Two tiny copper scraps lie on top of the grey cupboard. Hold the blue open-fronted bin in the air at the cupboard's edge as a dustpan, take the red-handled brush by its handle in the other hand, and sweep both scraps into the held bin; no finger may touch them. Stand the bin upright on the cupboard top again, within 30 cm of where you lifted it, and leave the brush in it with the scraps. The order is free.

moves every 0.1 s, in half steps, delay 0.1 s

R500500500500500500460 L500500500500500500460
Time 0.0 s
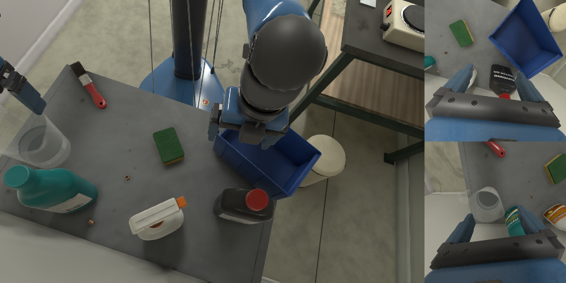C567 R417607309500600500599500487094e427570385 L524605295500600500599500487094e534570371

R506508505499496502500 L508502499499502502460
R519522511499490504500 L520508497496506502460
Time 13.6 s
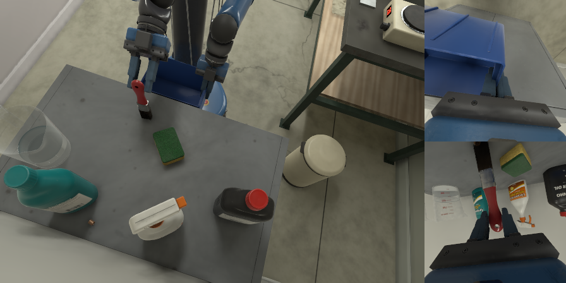C567 R470627337482546413598498479030e441633452 L513678365485592463595503470007e549631461

R517500575
R517498575
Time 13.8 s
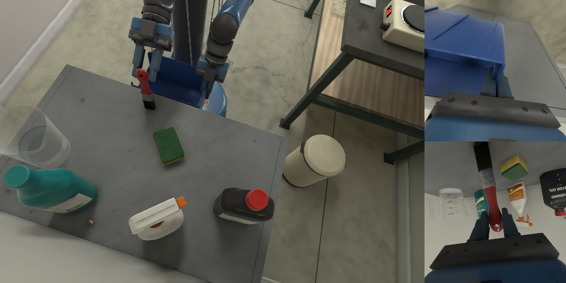C567 R472627346482547414598498478030e438633456 L513678365485592463595503470007e549631461

R514496568
R508480536
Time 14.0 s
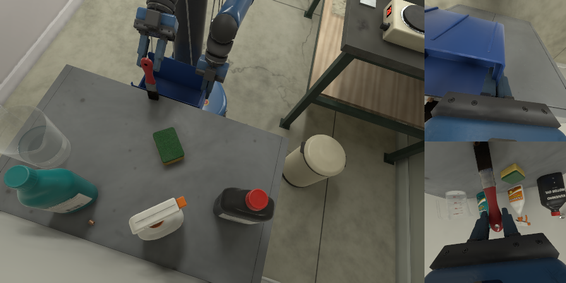C567 R473627352482547414598498478030e437633458 L513678365485592463595504470007e549631461

R498466496497502500500
R488474442495504504500
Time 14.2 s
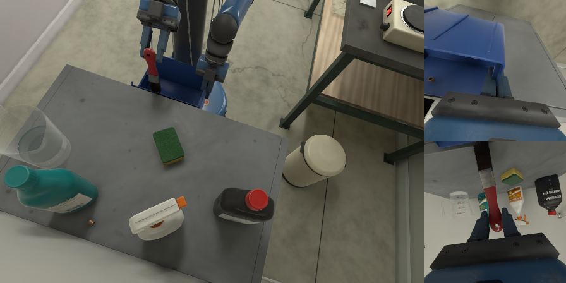C567 R474625357482547414598498478030e435633459 L513678365485592463595503470007e549631461

R479488397494504505500
R474496381491506506500
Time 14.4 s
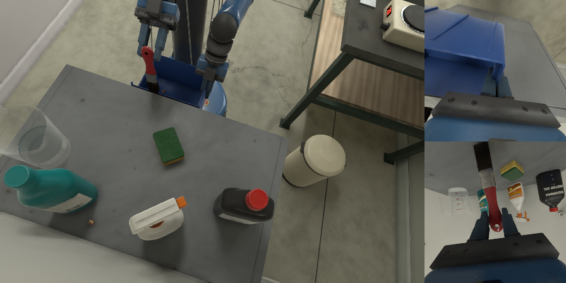C567 R473622351480545413597499477030e439633456 L513678365485592463595503470007e549631461

R472498380491506506500
R474500381491506506500
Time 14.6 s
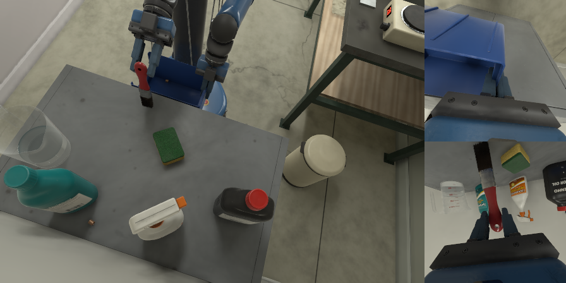C567 R470621338477542412597500475030e443632449 L513678365485592463595503470007e549631461

R475498382491506506500
R475498382491504506500
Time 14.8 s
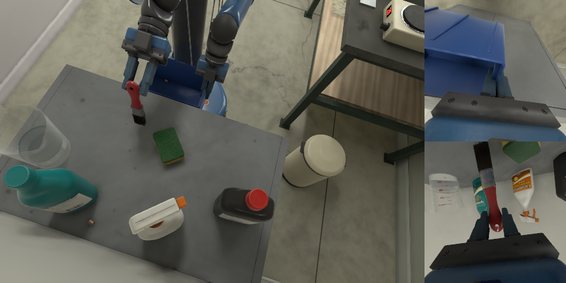C567 R466621322473538411596502472030e448629436 L513678365485592463595503470007e549631461

R476500381491504506500
R475500379491506506500
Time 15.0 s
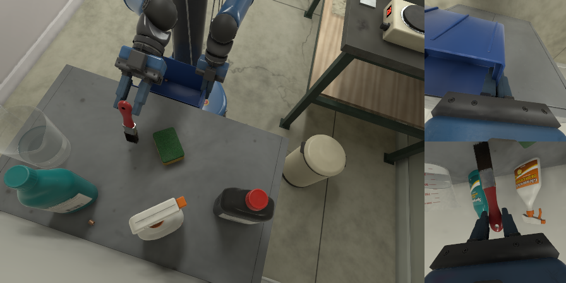C567 R464621312471535411595503470030e449628432 L513678365485592463595503470007e549631461

R475498379492506504500
R474498381492506507500
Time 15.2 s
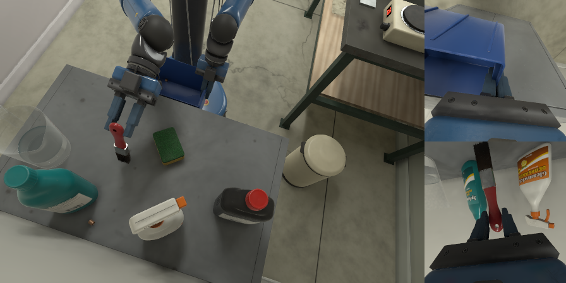C567 R461621299468532411595504468030e451624423 L513678365485592463595503470007e549631461

R468498385492506507500
R464500394494506508500
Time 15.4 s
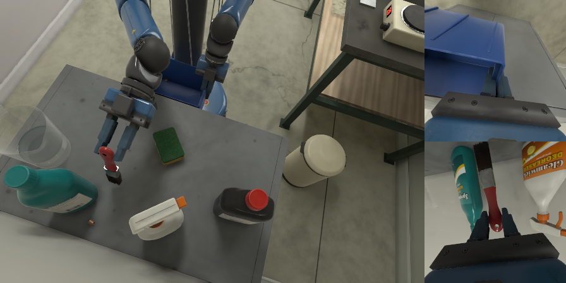C567 R458621285465528411594505465030e452619412 L513678365485592463595503470007e549631461

R462502403496506509500
R467504423497504510500
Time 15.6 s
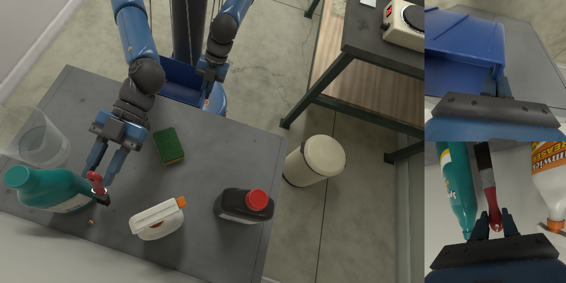C567 R454621273462525411592507463030e453611402 L513678365485592463595503470007e549631461

R472504447500504507500
R483504473499504504500
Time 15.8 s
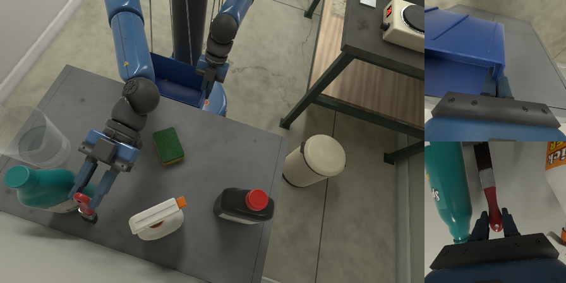C567 R450622263459522412591511460030e454600391 L513678364485592463595503470007e549631461

hold
hold
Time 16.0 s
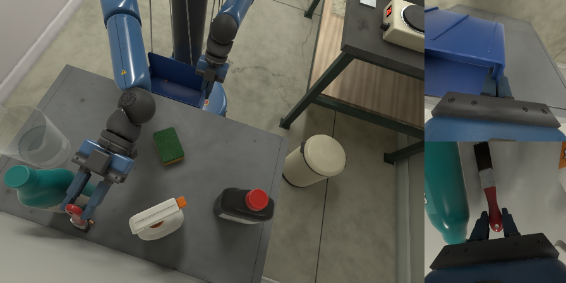C567 R448623261457521412590512459030e454598389 L513678364485592463595503470007e549631461

hold
hold
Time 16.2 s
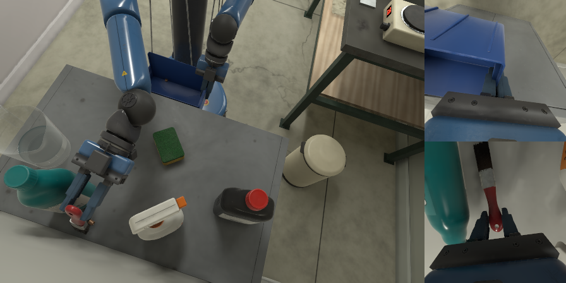C567 R448622261457521412590512459030e454598389 L513678365485592463595503470007e549631461

R500498500
hold
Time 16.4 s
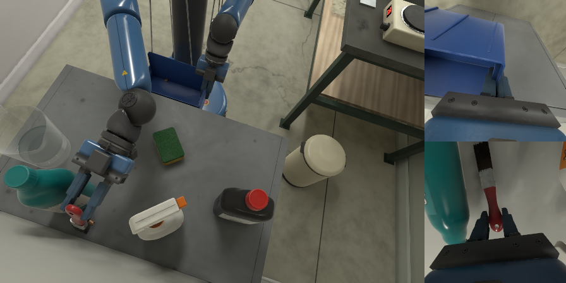C567 R448622261457521412590512459030e454598389 L513678365485592463595503470007e549631461

R498498499
R500498500
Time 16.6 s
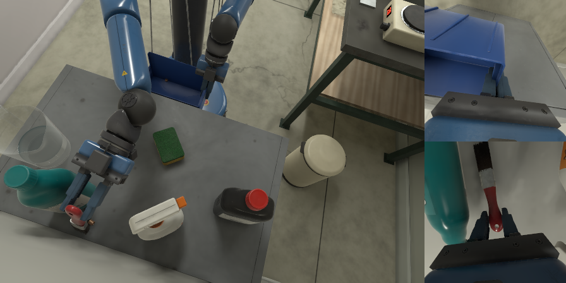C567 R448623261457521412590512459030e454598389 L513678365485592463595503470007e549631461

hold
hold
hold
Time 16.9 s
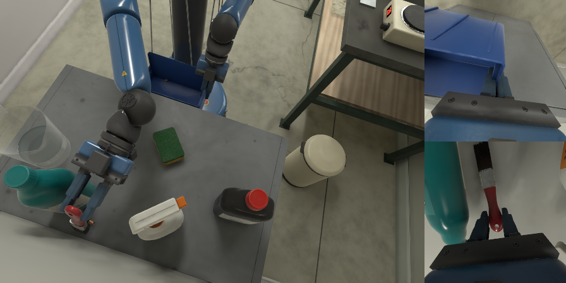C567 R448622260457521412590512459030e454598389 L513678365485592463595503470007e549631461

R500516503
R501532506501500498500 L499496502502498501500
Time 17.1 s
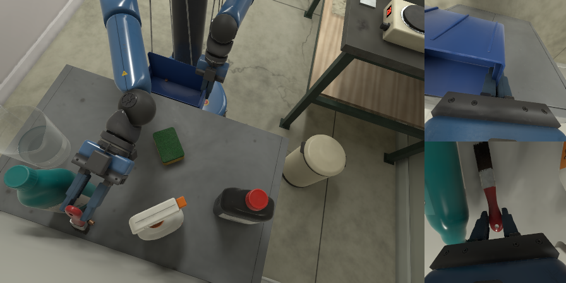C567 R448623260457521412590512459030e454598389 L513678365485592463595503470007e549631461

R505526514
R508510523501504498500 L500496500
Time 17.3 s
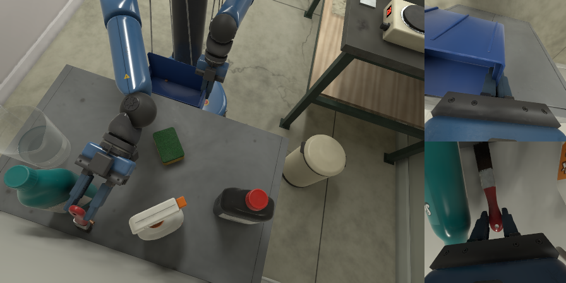C567 R448627261458522412591511459030e454598389 L513678365486592463596503471007e549631461

R512502534501514496500
R516496539502520494500
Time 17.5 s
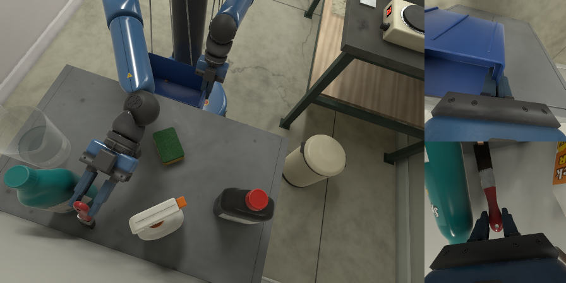C567 R449628264456523413590511457030e454600391 L513678364486592464596503471007e549631461

R521496545502518494500
R523496549500512493500
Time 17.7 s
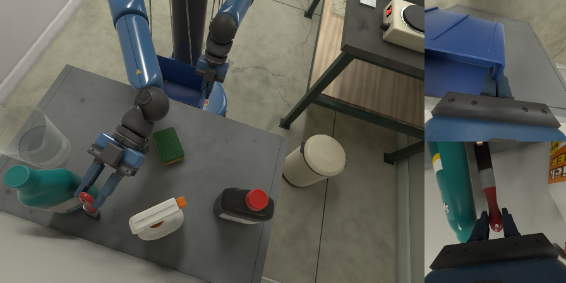C567 R451627268450525417586509450030e457601392 L513678364486592463596503471007e549631461

R526498559502502491500
R526496566502490491500
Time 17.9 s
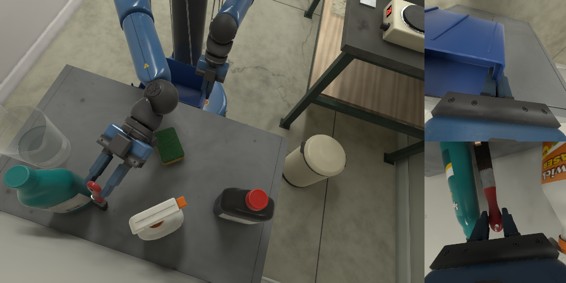C567 R454627274448527419585506448030e458604396 L513678364486592463596503471007e549631461

R524498572503482492500
R523496574502478494500
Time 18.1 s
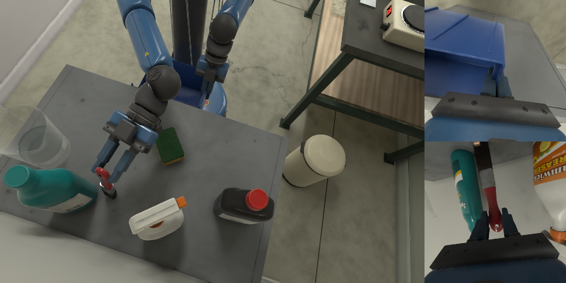C567 R458627284455530416589504454030e456615408 L513678364486592464596503471007e549631461

R523496574502478494500
R523496574502480494500
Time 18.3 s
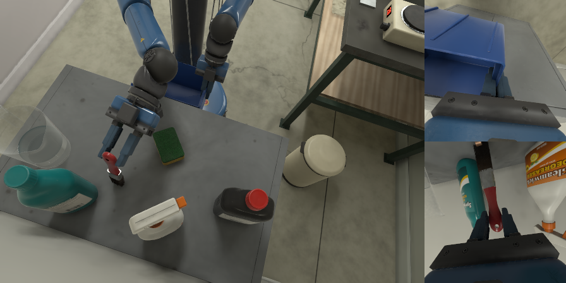C567 R460627290461532413592502460030e454618412 L513678364486592463596503471007e549631461

R521496573502482497500
R518498573502482497500
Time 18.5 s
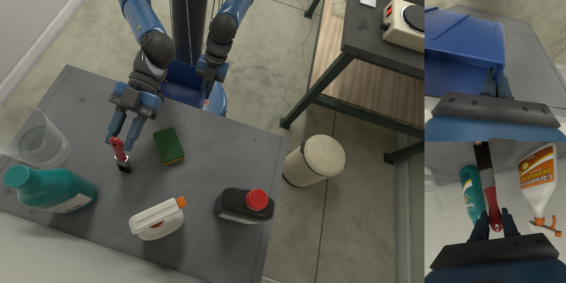C567 R462627298469534411594501467030e452623421 L513678364486592463596503471007e549631461

R517500575502486497500
R517498575502490497500
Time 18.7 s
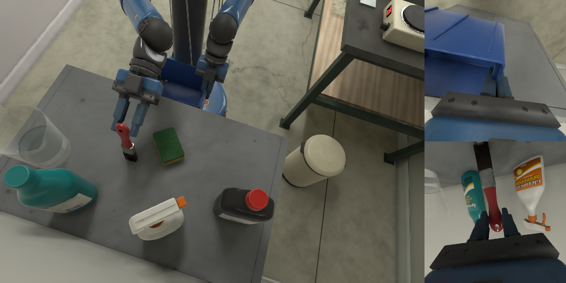C567 R464627306475535410596500473030e449627428 L513678364486592463596503471007e549631461

R517498575502492497500
R516498576504494498500
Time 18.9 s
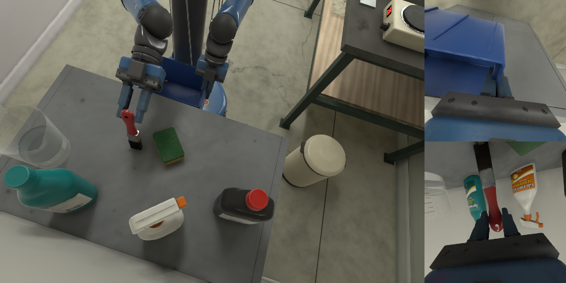C567 R467626317479537409597498477030e446630438 L513678364486592463596503471007e549631461

R514498575503496500500
R515500573503496500500
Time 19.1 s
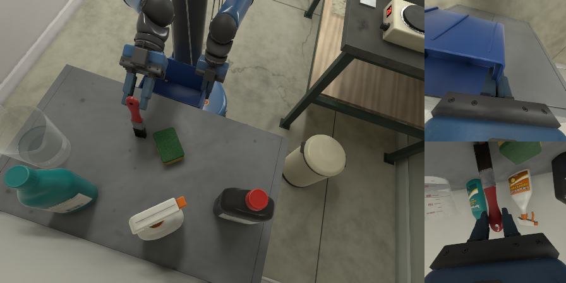C567 R468626323481538410598498478030e445631442 L513678364486592463596503471007e549631461

R514500575504498498500
R514498575504498498500
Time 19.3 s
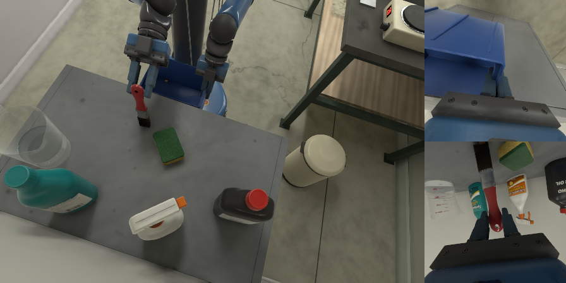C567 R470626334482540410598498480030e441632450 L513678364486592463596503471007e549631461

R514498575504498498500
R514500575504498498500
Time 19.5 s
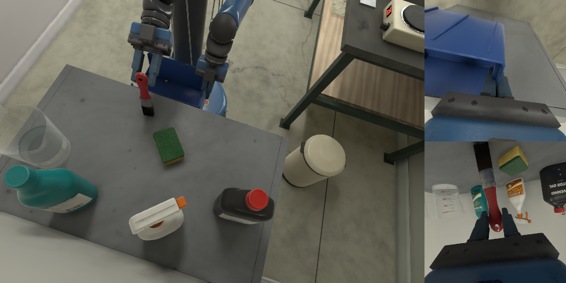C567 R471626342484542411598497481030e439633455 L513678364486592463596503471007e549631461

R514500575504498498500
R513498574503498500500
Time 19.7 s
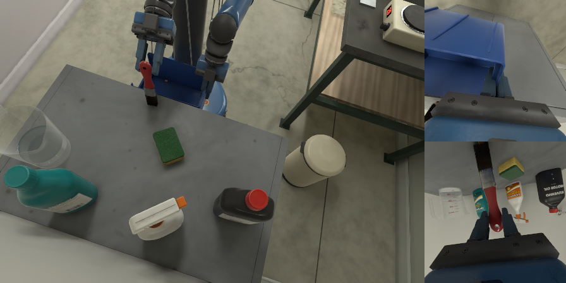C567 R473626351485543411598497482030e435633459 L513678364486592463596503471007e549631461

R512490568
R510480560500500500500
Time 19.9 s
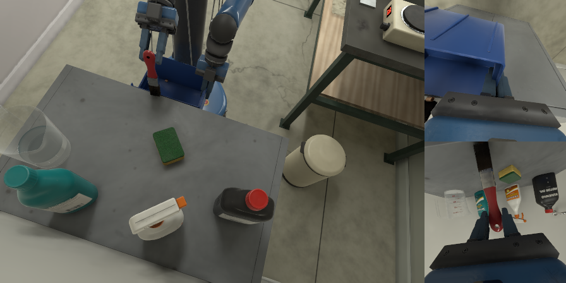C567 R474626357485544411598497482030e434633461 L513678364486592463596503471007e549631461

R507468538
R503462512
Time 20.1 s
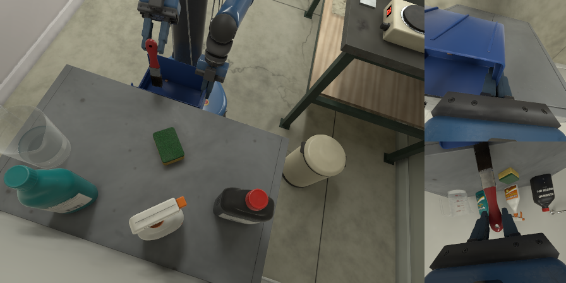C567 R475623363486544411598497483030e431633464 L513678365486592463596503471007e549631461

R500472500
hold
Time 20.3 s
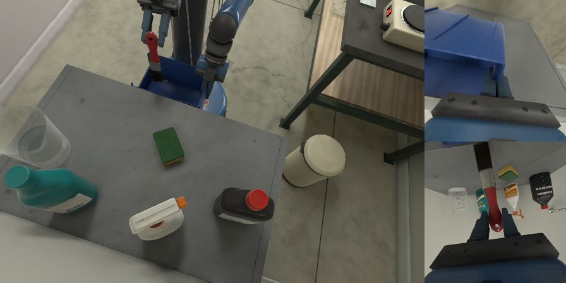C567 R475619363486544411598497483030e432633463 L513678365486592463596503471007e549631461

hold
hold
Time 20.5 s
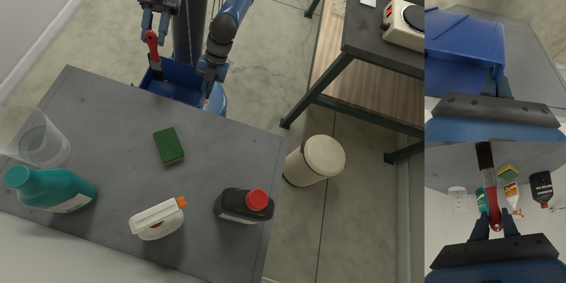C567 R475618363485544411598497482018e432633462 L513678364486592463596503471007e549631461

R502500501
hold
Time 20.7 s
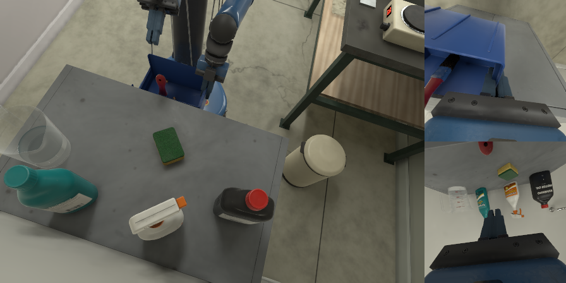C567 R475619363485544411598497482000e432633462 L513678365487592463596502471008e549631460

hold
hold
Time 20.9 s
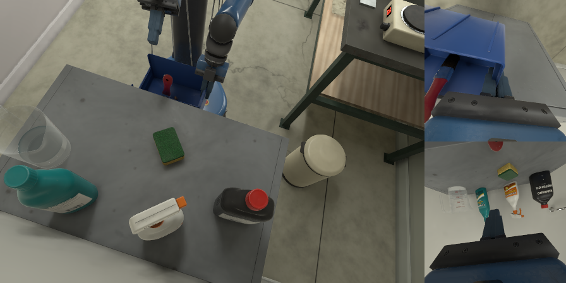C567 R475619363485544411598497482000e433633462 L513678364486592463596503471008e549631460

R504516505503498500540
R507536508506498502540
